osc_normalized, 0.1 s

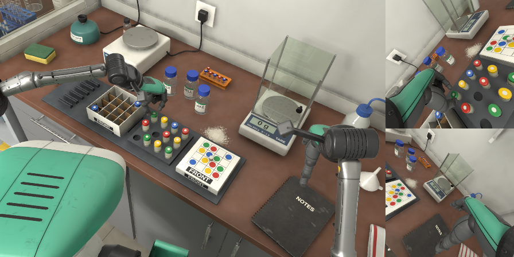R 434 -433 1138, 0 -1 -100, 100 0 0, 96, tips 15 -12 123, 21 106 124, 4 106 125, -13 107 122, -28 104 102. L 600 4 973, 0 0 -100, -80 60 0, 12, tips 15 -27 125, 15 -66 126, 6 -43 74, -10 -40 66, -21 -39 60. Base. Camera -67 -270 1724, 64 14 -76, 30 -95 8

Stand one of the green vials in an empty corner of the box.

[0.000, 0.000, 0.000, 0.000, 0.000, 0.000, -1.00, 0.000, 0.000, 0.000, 0.000, 0.000, 0.000, 0.000, 0.000, 0.000, 0.000, 0.000, 0.000, 0.000, 0.000, 0.000, -0.004, -0.001, -0.018, 0.004, 0.004, -0.013, 0.74, 0.000, 0.000, 0.000, 0.000, 0.000, 0.000, 0.000, 0.000, 0.000, 0.000, 0.000, 0.000, 0.000, 0.000, 0.000, 0.000, 0.000, 0.000]
